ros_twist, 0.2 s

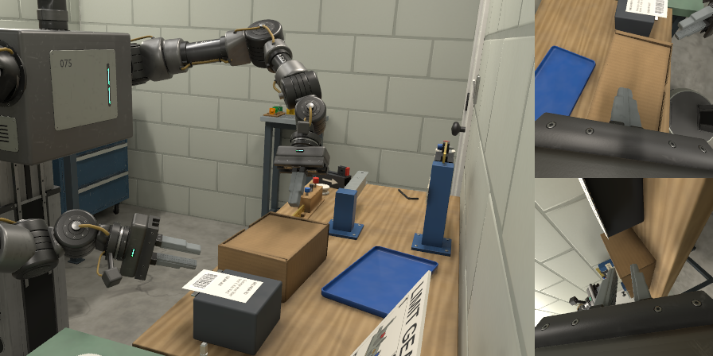R 502 -178 77, 84 49 -24, -28 1 -96, 22. L 630 33 145, 6 -64 -77, -99 4 -11, 0. Base. Camera 921 -947 482, -33 90 -27, 94 35 4

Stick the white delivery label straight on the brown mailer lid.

right_twist: {linear: {x: 0.043, y: -0.179, z: 0.011}, angular: {x: -0.09, y: -0.24, z: -0.25}}
right_gripper: {position: 0.022}
left_twist: {linear: {x: 0.084, y: 0.089, z: 0.017}, angular: {x: 0.00, y: 0.00, z: -0.10}}
left_gripper: {position: 0.000}
cmd_vel: {linear: {x: 0.000, y: 0.000}, angular: {z: 0.00}}
